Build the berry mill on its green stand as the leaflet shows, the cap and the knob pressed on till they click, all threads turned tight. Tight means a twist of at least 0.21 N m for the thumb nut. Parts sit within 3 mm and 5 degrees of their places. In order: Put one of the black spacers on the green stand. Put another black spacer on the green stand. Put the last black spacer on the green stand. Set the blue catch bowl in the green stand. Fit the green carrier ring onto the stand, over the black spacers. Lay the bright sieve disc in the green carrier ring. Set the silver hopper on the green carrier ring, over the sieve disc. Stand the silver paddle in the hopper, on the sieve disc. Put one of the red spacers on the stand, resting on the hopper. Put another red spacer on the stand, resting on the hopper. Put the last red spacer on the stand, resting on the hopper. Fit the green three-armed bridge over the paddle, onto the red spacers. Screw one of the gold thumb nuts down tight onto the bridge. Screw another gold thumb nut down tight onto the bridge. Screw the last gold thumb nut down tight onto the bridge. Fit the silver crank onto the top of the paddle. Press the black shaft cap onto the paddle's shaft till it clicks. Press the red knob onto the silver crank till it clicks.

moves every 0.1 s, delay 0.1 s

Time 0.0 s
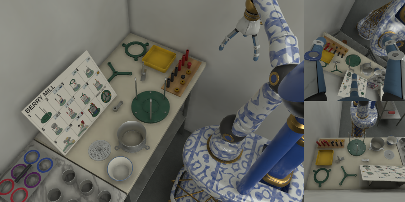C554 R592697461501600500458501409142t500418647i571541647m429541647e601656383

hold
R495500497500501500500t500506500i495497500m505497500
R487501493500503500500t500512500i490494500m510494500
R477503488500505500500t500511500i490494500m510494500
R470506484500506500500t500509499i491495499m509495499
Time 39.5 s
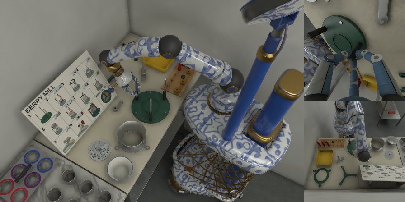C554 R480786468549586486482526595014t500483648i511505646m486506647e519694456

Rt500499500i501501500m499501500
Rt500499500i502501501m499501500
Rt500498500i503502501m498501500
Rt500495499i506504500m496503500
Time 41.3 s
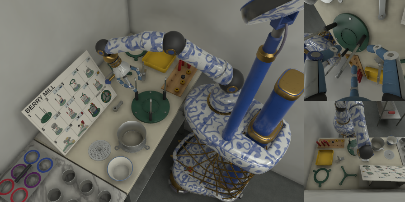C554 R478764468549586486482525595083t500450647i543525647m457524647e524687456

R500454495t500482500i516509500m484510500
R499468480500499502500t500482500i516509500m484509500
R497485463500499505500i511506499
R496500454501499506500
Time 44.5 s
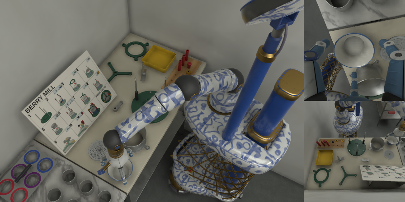C554 R466787366500600500465500594130t500427647i563537646m437536647e532696405

R500511500
R500506500
hold
hold
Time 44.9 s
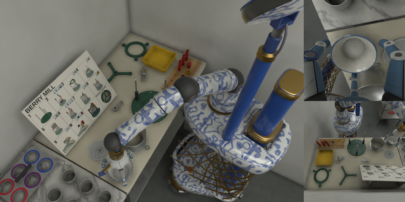C554 R466790366500600500465500594130t500427647i563537646m437536647e531698405

Rt500505500i495497500m503499499
hold
Ri495497500m503498500
Rt500502500i495497500m504498500
Ri495497500m505497500
Rt500502500i495497500
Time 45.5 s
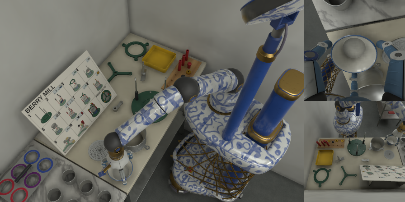C554 R466790366500600500465500594117t500433647i556533646m442534647e531698405

Rt500503500i495497500m504498500
Rt500503500i495497500m505497500
Rt500503500i495497500
Rt500504500i500500501m505497500
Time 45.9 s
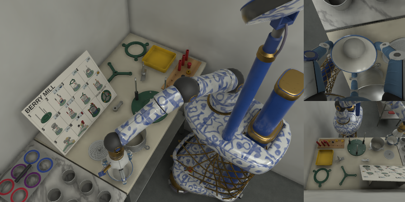C554 R466790366500600500465500594107t500436647i551529646m447531646e531698405

Rt500501500i497498500m502499500
Rt500504500i492495500m507496500
Rt500506501i488493500m510494501
hold
Ri490495500
Rt500507500
Ri491495500
hold
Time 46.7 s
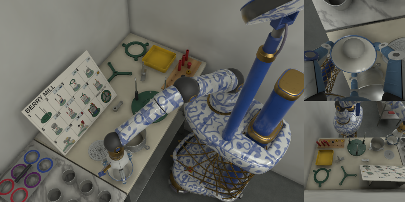C554 R466790366500600500465500594104t500437647i550529646m448530647e531698405

hold
R500489500
R500477500
R501465501
R501456501
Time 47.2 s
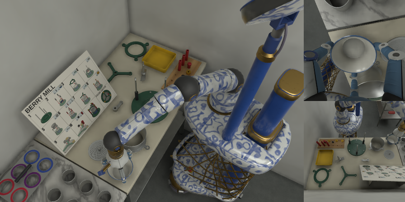C554 R466784366500600500465500594104t500437647i550529646m448530647e533694406

R501450503
R503449508
R507452518
R510456528
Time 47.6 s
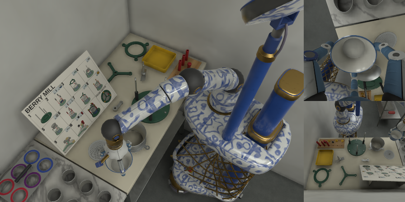C554 R466764369500600500465500594104t500437647i550529646m448530647e537685411

R513465538500499500500
R516473544
R517478547501499499500
R518481548501499499500
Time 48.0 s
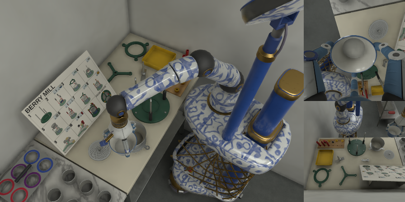C554 R473750385499600499464501593104t500437647i550529646m448530647e547671422

R517483548500499499500
R518482548500499499500
R518482549501499499500
R517482549501499499500
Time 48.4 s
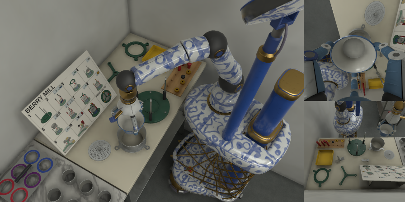C554 R481741408500600499462501593104t500437647i550529646m448530647e558662433

R517482549
R517482548500499499500
R518482548
R518482549501499499500
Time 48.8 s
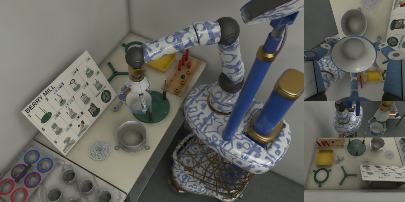C554 R488734426500600499461501592104t500437647i550529646m448530647e569657442

R517483549501498499500
R517487549
R516499547
R515514543500499500500
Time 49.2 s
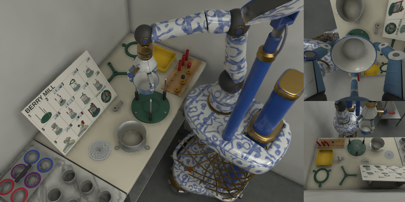C554 R496728446500600499459501591104t500437647i550529646m448530647e578655448

R510532529
R505545514
R501551504
R500553501
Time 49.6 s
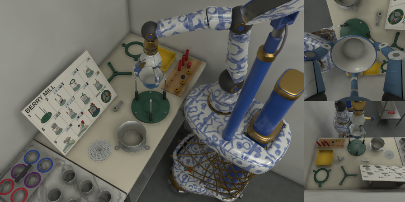C554 R500743457501600499458501591104t500437647i550529646m448530647e576655449

R500553500501500500500
R500552500e474506490
R500549499
R500544499
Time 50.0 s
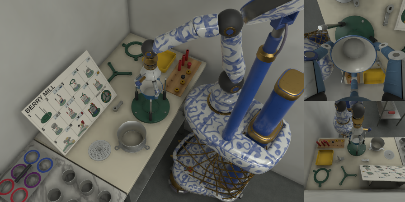C554 R500766457501600499458501591104t500437647i550529646m448530647e564658446

R500535500
R500525500
R500513500
hold
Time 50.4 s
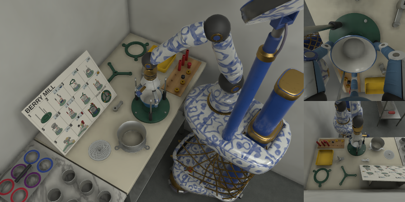C554 R500780457501600500458501591104t500437647i550529646m448530647e557661444

hold
hold
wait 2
R500499499
hold
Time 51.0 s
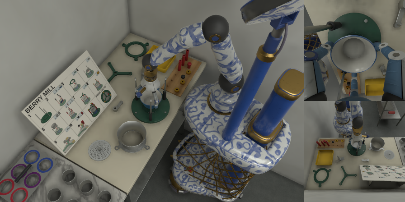C554 R500780457501600500458501591104t500437647i550529646m448530647e557661444

hold
hold
R499505500
R499509500
R499509500
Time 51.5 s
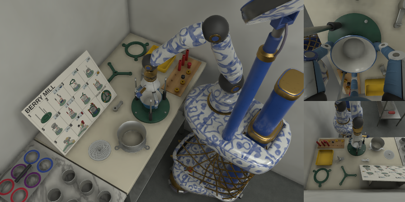C554 R499782457501600500458501591104t500437647i550529646m448530647e555662444

R500507501
R500506501
R500506500
R501507500
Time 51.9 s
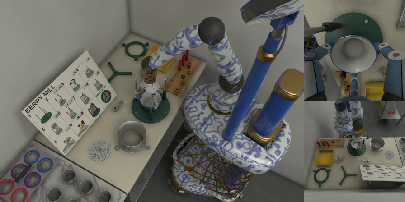C554 R499785457501600500458501591104t500437647i550529646m448530647e553663444

R501507500
hold
hold
R500500500
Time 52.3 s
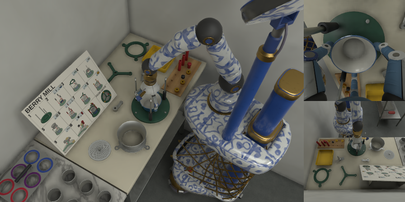C554 R499787457501600499458501591106t500436646i550529646m447530647e552663444

hold
Rt500505501i493497500m507496500
Rt500502500i498499500m502499500
Rt500499500i501500500m499500500
Rt500499500i501500500m499501500
Rt500498500i502501500m499501500
R500500500501500500500t500498500i502501500m498501500
Rt500495500i506504500m495503500
Rt500494500i509505500m493504500
Rt500496500m495503500
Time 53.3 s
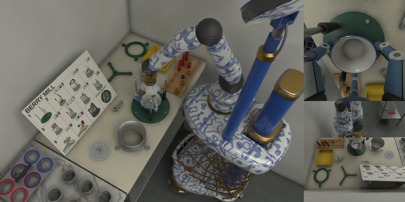C554 R499787457501600500458500591118t500431647i557533647m442533647e552664443

Rt500499500
hold
hold
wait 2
R500489500t500496500i504502500m496502500
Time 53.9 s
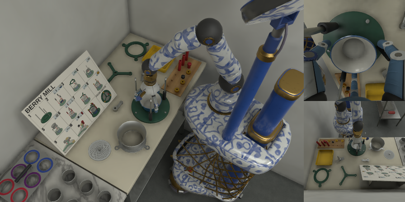C554 R499787457501600500458500591124t500430647i561535646m440535647e552664443

R501477500t500490500i509505500m491505500
R501466500i510506500m490506500
R500458500t500493500i506504500
R499451500
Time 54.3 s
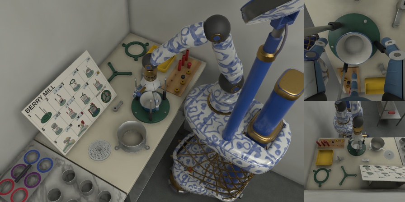C554 R499774457500600500458500591142t500419647i571541646m429541647e561659445

R500447501
R500447502
R499450507
R495466523
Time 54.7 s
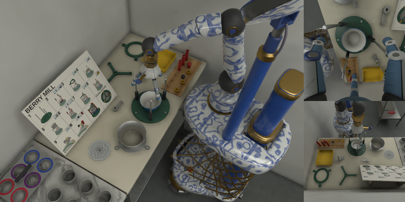C554 R499750459500600500458500591142t500418647i571541646m429541647e573656448

R492485540500501499500
R489500549
R489508552
R490511552
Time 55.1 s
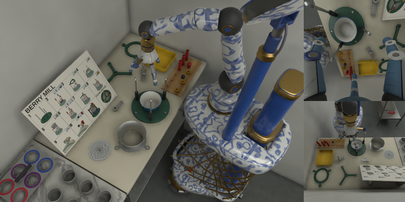C554 R495749477501600500459501591142t500418647i571541646m429541647e566657450

R490511551
R490511552500501501500
R489512552
R489512552
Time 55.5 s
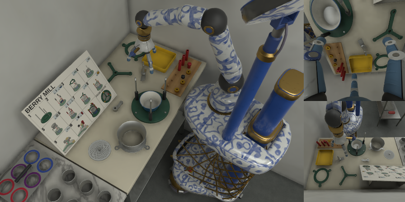C554 R492754500501600499460501592142t500418647i571541646m429541647e554663456

R490511551e471518518
R490511552
R490511552502501501500
R490511552
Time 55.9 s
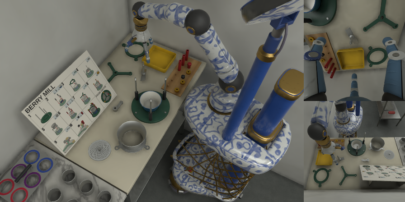C554 R487760525501600500461501592142t500418647i571541646m429541647e542672466

R489511552
R489512551
R489512552
R489512552
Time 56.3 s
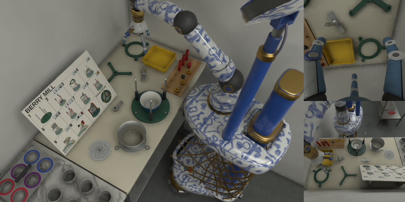C554 R484764544501600500461501592142t500418647i571541646m429541647e534685482

R489515550501501501500
R490526541
R490538530
R491543518
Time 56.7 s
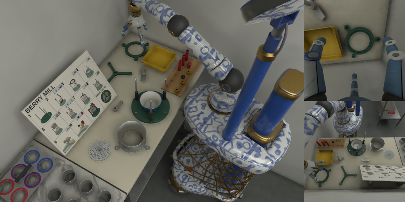C554 R480777563501600500461501592142t500418647i571541646m429541647e530705498

R492543510
R494535504
R496526502
R498513501
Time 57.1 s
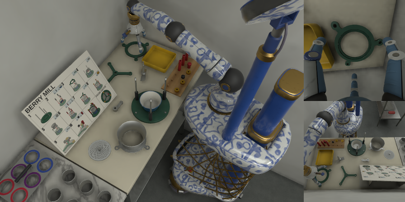C554 R478790564501600500461500592142t500418647i571541646m429541647e529715502

R499504501
hold
hold
R499509498
R499519497
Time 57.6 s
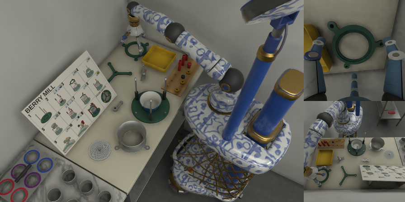C554 R478792565500600500462500592142t500418647i571541646m429541647e528716502

R499522498
R500518499
R500510500
hold
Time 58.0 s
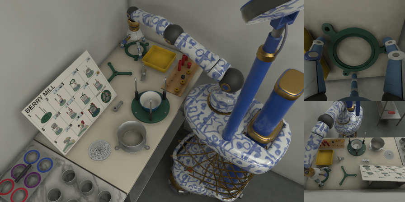C554 R477800564500600500462500592142t500418647i571541646m429541647e527719502

hold
Rt500503500i497498500m503498500
Rt500505500i495497500m505497500
Rt500505500
Rt500505500i496497500m504498500
Rt500504500i496497500m504498500
Rt500504500i495497500m504498500
Rt500504500i498499500m504498500
Rt500500501m501500500
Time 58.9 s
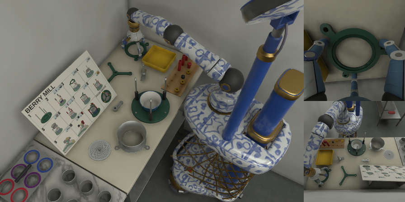C554 R477800564500600500462500592131t500425647i563536646m437537647e527719502

Rt500505502i491495502m508495502
Rt500512503i482490503m516490503
Rt500517503i477487503m522487503
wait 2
R501491497
R502480492
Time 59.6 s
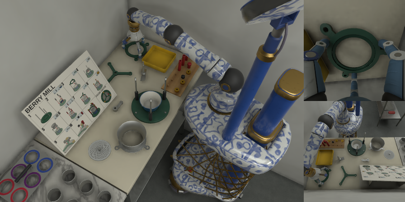C554 R478799563500600500462500592129t500426647i562535647m437536647e528717502

R504469484
R505463477
R507460471e503457472
R508459467e506457469
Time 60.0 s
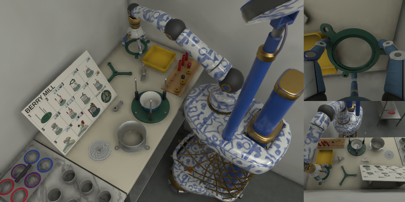C554 R479785555500600501461499592129t500426647i562535647m437536647e528701492

R508459464499501500500e509459468
R509461462
R510464460
R510467458
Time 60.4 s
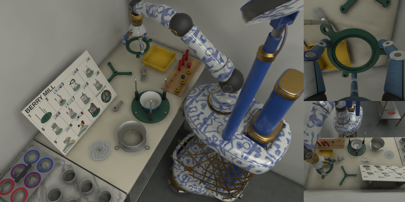C554 R483767536499600500462499593129t500426647i562535647m437536647e534683478

R510469456
R510471455499501499500
R510473454
R510475454i480487502m522489503
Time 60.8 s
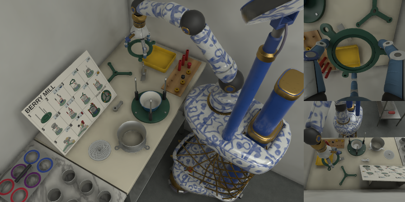C554 R487755517499600500463499593129t500426647i562535647m437536647e543670465

R511476453
R511477452
R511477452499501498500
R511478452
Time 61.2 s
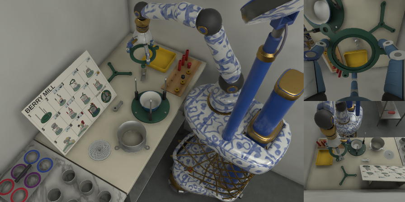C554 R491747499499600500464499593129t500426647i562535647m438536647e556662455

R511482450
R511487450
R511494449
R511500449499501499500
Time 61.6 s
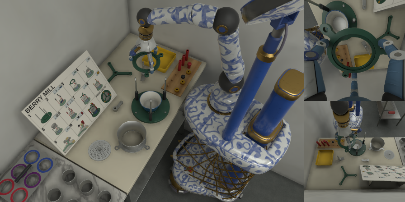C554 R495742478500600500464500593129t500426647i562534647m438536647e569657450

R511506452
R509510458500501500500
R507512467i478489503m521487503
R505510477
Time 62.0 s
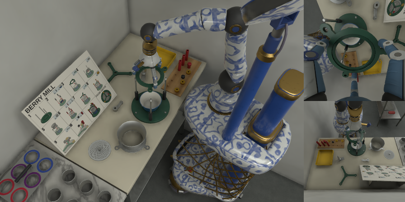C554 R499745460500600501465499594129t500426647i562535647m438536647e575655449

R503505488
hold
hold
hold
R499504500499500500500
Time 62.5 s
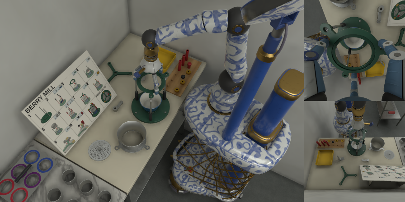C554 R499747457500600500465500594129t500426647i562535647m437535647e576655448

R498509500
R499509500
R500506500i480488502m522488503
R501505500
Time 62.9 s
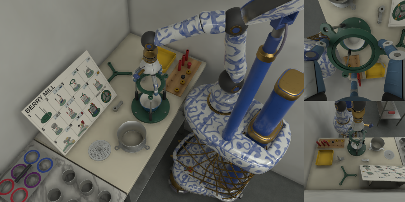C554 R499750457500600500465500594129t500426647i562535647m437535647e574656448

R500506500
R499506500
R500506500
R501507500500498500500
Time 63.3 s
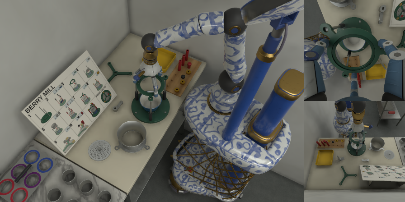C554 R499753457500600500465500594129t500426647i562535647m437536647e573656448

R501507500500495500500
R500506500
R500505500
R500503500500501500500t500515502i481486502m524490503
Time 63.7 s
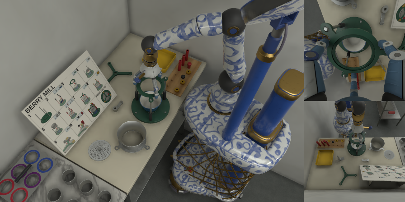C554 R499756457500600500462500593129t500426647i561536647m436535647e571656447

R501503500500504500500
R500503500500506500500
R500504500500505500500
R500503500500501500500i478488503m520487503
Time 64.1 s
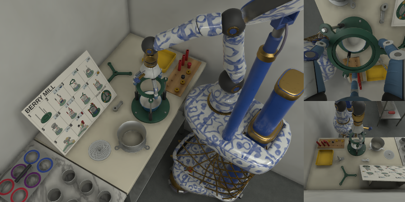C554 R499757457500600500468500595129t500426647i563534647m439537647e571656447

R500501500499497500500
hold
R500500500500499500500
hold
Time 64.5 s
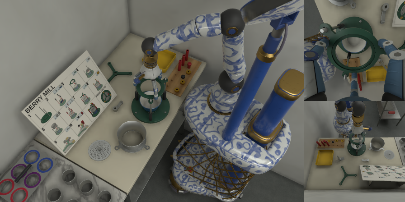C554 R499758457500600499466501594129t500425647i562534647m438536647e571656447

hold
R500508500
R500518500
R500526500
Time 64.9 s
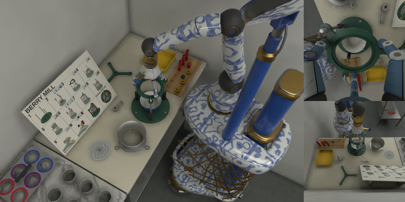C554 R499760457500600500465500594129t500425647i562534647m437536647e569657447

R500530500
R500531500e481506492
R500529500
R501523500
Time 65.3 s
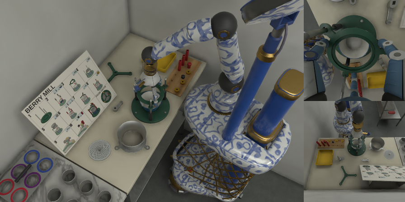C554 R499773457500600500465500594129t500425647i562535647m437536647e561660444

R501517500
R501512500
R500509500i479489502m521487502
R500505500
